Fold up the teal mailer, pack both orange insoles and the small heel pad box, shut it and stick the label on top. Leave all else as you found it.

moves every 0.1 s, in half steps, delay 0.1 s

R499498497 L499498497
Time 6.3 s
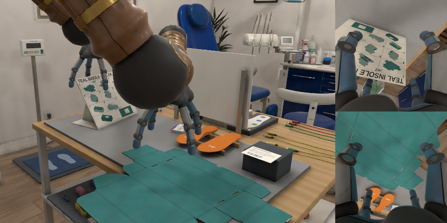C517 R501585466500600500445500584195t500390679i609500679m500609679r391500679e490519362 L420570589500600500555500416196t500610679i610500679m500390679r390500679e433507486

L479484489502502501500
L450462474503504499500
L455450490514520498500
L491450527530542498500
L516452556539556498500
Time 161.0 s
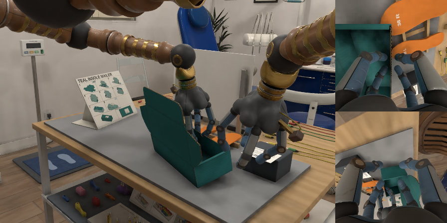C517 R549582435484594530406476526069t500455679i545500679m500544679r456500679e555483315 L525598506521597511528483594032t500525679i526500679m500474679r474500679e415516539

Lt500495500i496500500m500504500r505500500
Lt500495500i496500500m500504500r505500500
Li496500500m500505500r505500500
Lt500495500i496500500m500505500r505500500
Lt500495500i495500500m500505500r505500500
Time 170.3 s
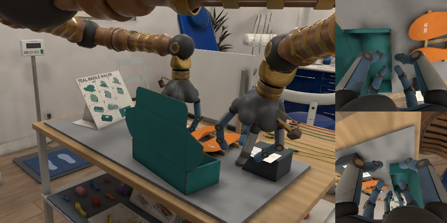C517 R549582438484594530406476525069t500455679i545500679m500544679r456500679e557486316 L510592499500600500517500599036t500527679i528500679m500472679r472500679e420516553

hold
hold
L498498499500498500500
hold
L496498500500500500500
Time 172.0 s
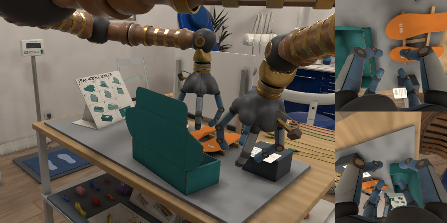C517 R549582438484594530406476524069t500455679i545500679m500544679r456500679e557487316 L532587515499600499512501599083t500552679i551500679m500449679r449500679e435511547

L579500557502494496500t500513500i514500500m500486500r486500500
L579506555502494496500
L576512553504494497500
L571512551504494497500
L567510549502494496500e573490439
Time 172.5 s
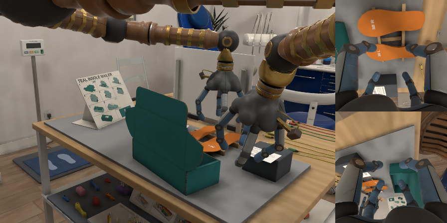C517 R549582438484594530406476524069t500455679i545500679m500544679r456500679e557487316 L554589530499600499506501600115t500568679i567500679m500433679r433500679e452509535

L547508536e556494448
L517502516504498497500e527498474
L498500504e509502491
hold
hold
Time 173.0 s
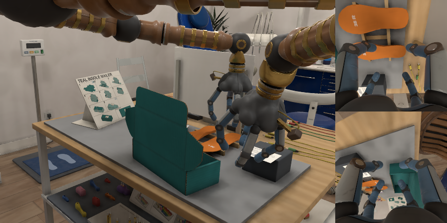C517 R549582438484594530406476524069t500455679i545500679m500544679r456500679e557487316 L563591536500600500504500600116t500568679i567500679m500433679r433500679e459508529

L497526501
L496566503
L495580502
L496562503
L496546500
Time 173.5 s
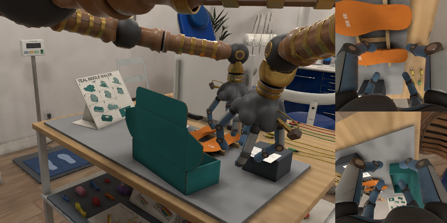C517 R549582438484594530406476524069t500455679i545500679m500544679r456500679e557487316 L563604536499600500504501600116t500568679i567500679m500433679r433500679e460516525

L494542499
L496532500
hold
L496500498
hold
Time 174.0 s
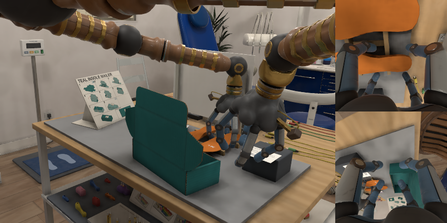C517 R549582438484594530406476524069t500455679i545500679m500544679r456500679e557487316 L563612537500600500504500600116t500568679i567500679m500433679r433500679e461519523

hold
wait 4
Lt500496500i497500500m500503500r503500500
Lt500491500i491500500m500509500r509500500
Lt500488500i488500500m500512500r512500500
Lt500488500i488500500m500512500r512500500
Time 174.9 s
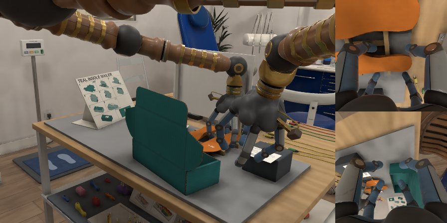C517 R549582438484594530406476524069t500455679i545500679m500544679r456500679e557487316 L563612536500600500504500600106t500562679i563500679m499437679r438500679e461519523

Lt500487500i502499500m501498500r512500500
Lt500487500r512500500
L496498498t500501500r512500500
Lt500497499i492499499m501508499r504501499
Lt500492497i483500497m501516498r511503496
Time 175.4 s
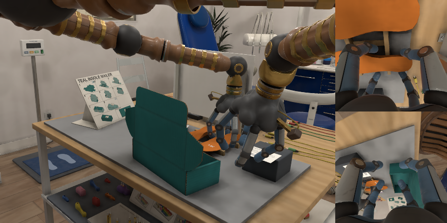C517 R549582438484594530406476524069t500455679i545500679m500544679r456500679e557487316 L563612536500600500504500600094t500551679i562500679m500437679r452498680e461519523

Lt500484494i476500494m500523495r516502493
Lt500484494i479499495m501521495r518503493
Li484497496m503518496r517505494
Li488495498m505513497r515507495
Lt500490497r514508495
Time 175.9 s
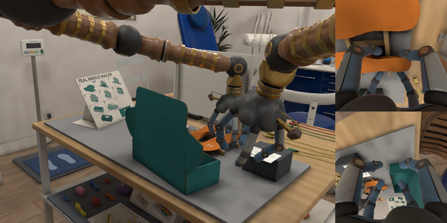C517 R549582438484594530406476524069t500455679i545500679m500544679r456500679e557487316 L563612536500600500504500600075t500544677i550503677m497449677r457497677e460519523

hold
L496492500
L496476500m502509497r511507496e508484497
L496454500
L495422497
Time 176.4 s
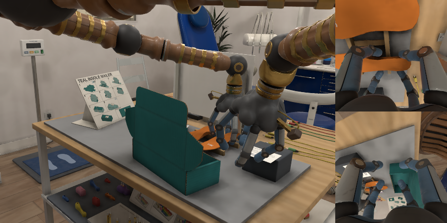C517 R549582438484594530406476524069t500455679i545500679m500544679r456500679e557487316 L563609536500600500504500600072t500542677i548501677m499451677r460500676e460516526

L490406493500502500500
L483422480498514499500i493499497m501507498r510506497
L475450466497526501500e487476520
L468472458496532503500i493500498r509506497
L464482452496536503500
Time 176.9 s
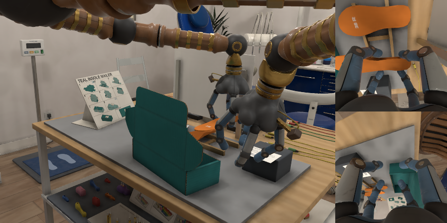C517 R549582438484594530406476524069t500455679i545500679m500544679r456500679e557487316 L559591531501600500517500599070t500542677i546500676m498452676r460501676e453508534

L462490448497538501500i495501499
L462492448497538501500
L460492447496538503500
L461492446496538503500e489500508
L462492448497536501500e488496510
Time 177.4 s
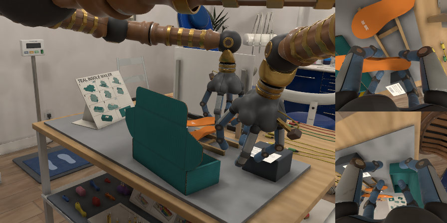C517 R549582438484594530406476524069t500455679i545500679m500544679r456500679e557487316 L548588515499600498554502584069t500542677i545502676m498453676r461501676e446509540

L463492449497536501500t499491497m501504499r510506496e492498507
L462492448497536501500e493502505
L462492448496538503500e494502503
L463494447496538503500e497502501
L463496447497536501500e497504501
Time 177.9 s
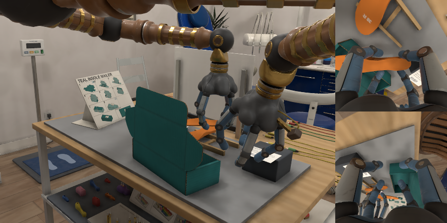C517 R549582438484594530406476524069t500455679i545500679m500544679r456500679e557487316 L539586502498600497578503563069t500542677i545502676m498453676r461501676e443509543

L462496448497536501500t499491496i497499499m500504499r510507496e497504501
L462498448496538503500e501506498
L462498448496538503500e501504498
L462498448497536501500e501504498
L462498448497536501500e504502497
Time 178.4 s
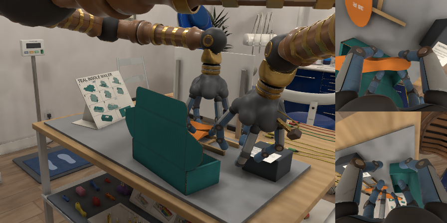C517 R549582438484594530406476524069t500455679i545500679m500544679r456500679e557487316 L529586488497600496595504532068t500541676i545502676m498454676r461501676e441509544

L463500447497536501500e507502495
L463498447497536501500t499491496i498500499m501503499r511508495e507502495
L462498448497538501500e508504493
L462500448497538501500e511502492
L466500453497532501500
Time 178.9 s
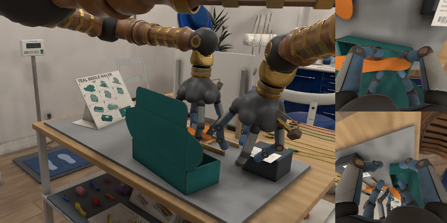C517 R549582438484594530406476524069t500455679i545500679m500544679r456500679e557487316 L519586473495600496600505496068t500541676i545502676m498454676r461501675e443509543

L478498473499518502500
hold
hold
L497498501498500499500
Lt499491497i499501500r510507496
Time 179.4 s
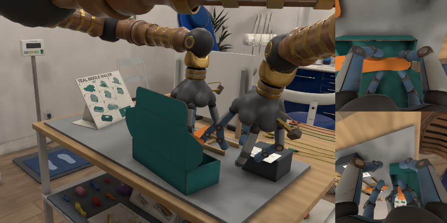C517 R549582438484594530406476524069t500455679i545500679m500544679r456500679e557487316 L516586468494600496599505485068t500541676i545502676m498454676r461501675e444509542

L496504500498500499500
L494526499490500493500
L490546497482498486500
L488550498481498485500
L489544499482498486500
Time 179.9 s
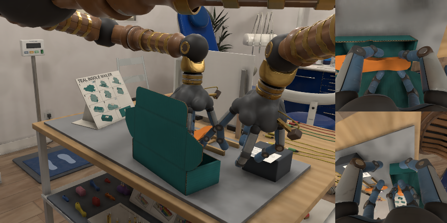C517 R549582438484594530406476524069t500455679i545500679m500544679r456500679e557487316 L515593467501599487599497485067t500541676i545503676m498454676r462501675e434519545

L492538498484498487500
L492532498487498491500e461534506
L494516499e478518504
Le493506501
L498500499499500497500t499491497m499502500
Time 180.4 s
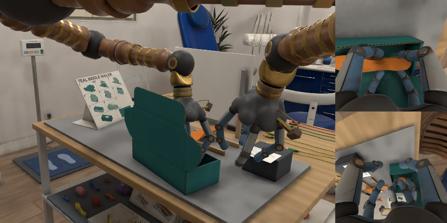C517 R549582438484594530406476524069t500455679i545500679m500544679r456500679e557487316 L514601467508597477598489487067t500541676i544503676m498454676r462501675e426526547

hold
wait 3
L497500501
hold
L497500501
L497500501
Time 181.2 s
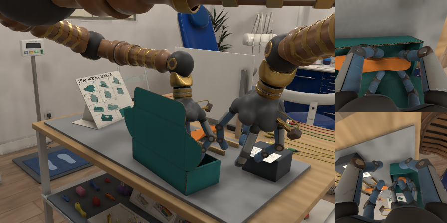C517 R549582438484594530406476524069t500455679i545500679m500544679r456500679e557487316 L514601467509597476598488487067t500541676i544503676m497455676r461501675e426527547

hold
Lt499491497r510505497
Lt500496499m500501500r505504499
Lt500501500i501500500m500499500r500501500
Lr499501500
Lt500502500i502500500m500498500r498501500
Lt500502500i503500500m500497500r498501499
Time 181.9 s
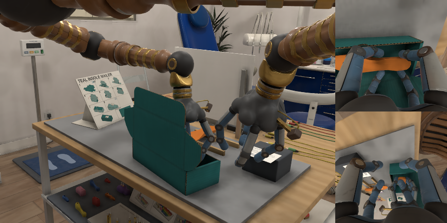C517 R549582438484594530406476524069t500455679i545500679m500544679r456500679e557487316 L514602467509597476598488487070t500543677i545504676m496453676r459499676e426527547

Lt500503500i505500500m501496500r497502499
Lt500513501i514498502m502487501r486502501
Lt500516501i517497502m503483502r482501502
Lt500512501i518497502m503482502r485500502
Lt500504501i515498502m502486502r493499502
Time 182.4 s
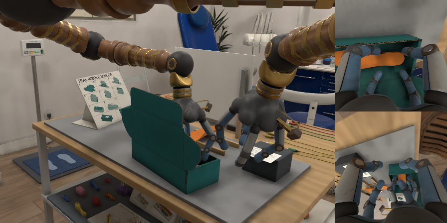C517 R549582438484594530406476524069t500455679i545500679m500544679r456500679e557487316 L514601467509597476598488487103t500559678i560499678m501437678r442501678e426527547

Li512499501m501490501r499499501
Li510501501
Lm498495500
Li505503501m497496500
Lm496497500
Lt500498500i502503500m496499500r502500500
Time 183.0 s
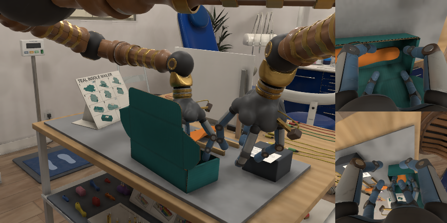C517 R549582438484594530406476524069t500455679i545500679m500544679r456500679e557487316 L514601467509597476598488487105t500559679i565497680m503434679r441500679e426527547

Lt500495500i493503499m497507500r504500500
Li488503499m497512500r504500500
Lt500496500m498512500r504500500
Lt500496499i495501499m499504499r506500499
Lt500490498i490500497m500510497r514500497
Lt500486496i483500495m500516495r521500494
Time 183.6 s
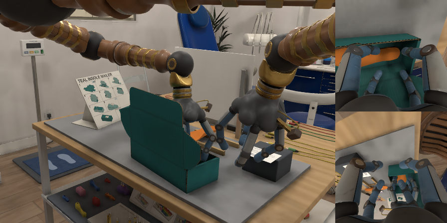C517 R549582438484594530406476524069t500455679i545500679m500544679r456500679e557487316 L514601467509597476598488487084t500550678i553500678m500446678r451500678e426527547

Lt500503501i500500501m500501501r497500501
L497498501
L499488502m500491503r486500504
L499476502m500496501r492500502
L499470502m500499500r495500501
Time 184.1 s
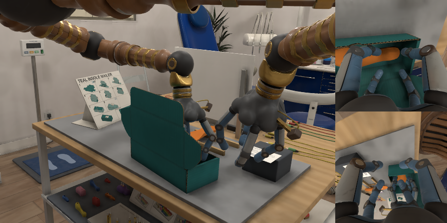C517 R549582438484594530406476524069t500455679i545500679m500544679r456500679e557487316 L515599467509597476598488487086t500553679i552500679m500447679r448500679e426526548

L501470503502500501500r496500501
L504466502510500507500r498500500
L504462500519502515500r501500500
L504458500526502520500r502500499e584430474
L504460500526502520500
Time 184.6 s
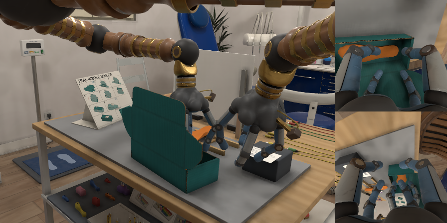C517 R549582438484594530406476524069t500455679i545500679m500544679r456500679e557487316 L516590468500599488599498486086t500553679i553500679m500447679r446500679e437514545

L503472499517502511500r502500500
Lr501500500
hold
hold
L506498528502484501500t500502500i502500500m500498500r498500500
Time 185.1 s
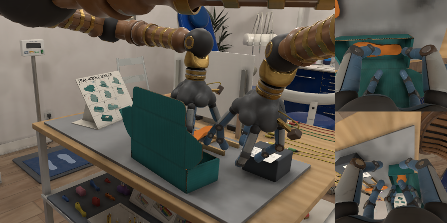C517 R549582438484594530406476524069t500455679i545500679m500544679r456500679e557487316 L516587468495600496599504485086t500553679i553500679m500447679r447500679e443509542

L514498555502468501500t500508500i508500500m500492500r492500500
L516498569500462500500t500513500i513500500m500487500r487500500
L516500569501462498500t500512500i513500500m500487500r487500500
L516498569503462499500e483496511
L515498566503464499500e485492510
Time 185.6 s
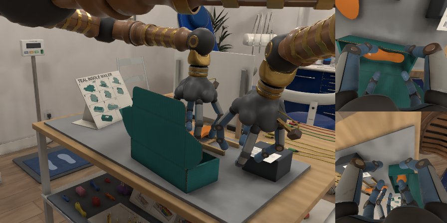C517 R549582438484594530406476524069t500455679i545500679m500544679r456500679e557487316 L521587486496600495598505519113t500566679i566500679m500434679r434500679e437510546

L516498565503464499500
L517498567503462499500
L517498567503462499500
L515500566503464499500
L515500566503464499500
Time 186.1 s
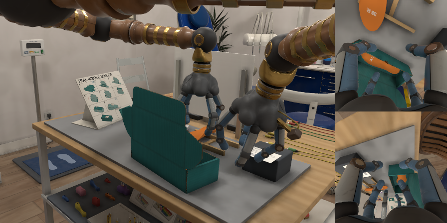C517 R549582438484594530406476524069t500455679i545500679m500544679r456500679e557487316 L526587504497600496585505552115t500567679i567500679m500432679r432500679e433510549

L515500566503462499500e496496503
L515500566503462499500
L515502566503464499500
L515504566503464499500
L515504566503462499500
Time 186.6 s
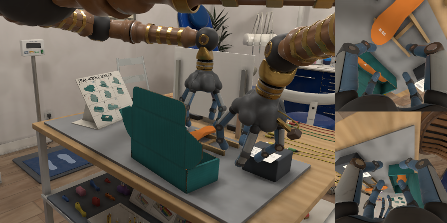C517 R549582438484594530406476524069t500455679i545500679m500544679r456500679e557487316 L531587521498600497564504577115t500567679i567500679m500432679r432500679e431510550

L515504566503462499500e509498496
L516506565503462499500
L518504566504464497500
L516506565504464497500
L515504566503462499500
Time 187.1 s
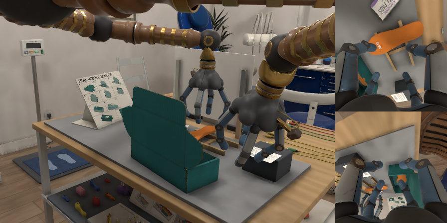C517 R549582438484594530406476524069t500455679i545500679m500544679r456500679e557487316 L537589541500600498529502596115t500567679i567500679m500432679r432500679e433510549

L515504566503462499500
L517504567504464500500e526494484
L515504562505466498500e528494485
L508500536504478497500e519498490
L499500511
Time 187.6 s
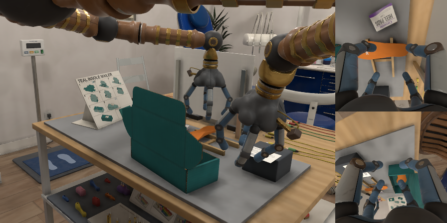C517 R549582438484594530406476524069t500455679i545500679m500544679r456500679e557487316 L542591556500600500499500600115t500567679i567500679m500432679r432500679e437509546

hold
hold
hold
hold
L497540501
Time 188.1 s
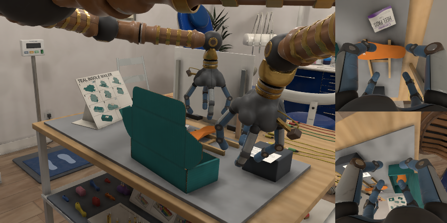C517 R549582438484594530406476524069t500455679i545500679m500544679r456500679e557487316 L542591557500600500499500600115t500567679i567500679m500432679r432500679e437509546

L499580502500502500500
L497580501
L497556501
L496546500e515520485
L496540498
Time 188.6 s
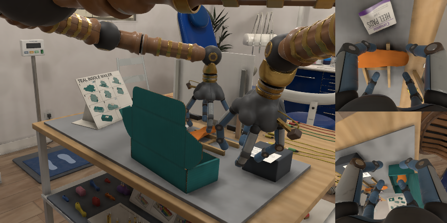C517 R549582438484594530406476524069t500455679i545500679m500544679r456500679e557487316 L542608557500600500499500600115t500567679i567500679m500432679r432500679e440518542

L496522498
L496508498
hold
hold
hold
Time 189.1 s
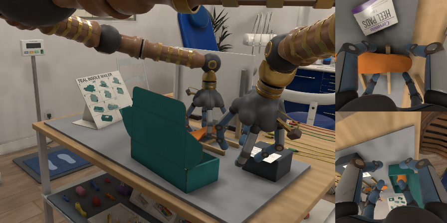C517 R549582438484594530406476524069t500455679i545500679m500544679r456500679e557487316 L542612557500600500499500600115t500567679i567500679m500432679r432500679e440520542

hold
hold
L497496501
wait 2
L496498498
hold
Lt500494500i494500500m500506500r506500500
Lt500489500i489500500m500511500r511500500
Lt500488500i488500500m500512500r512500500
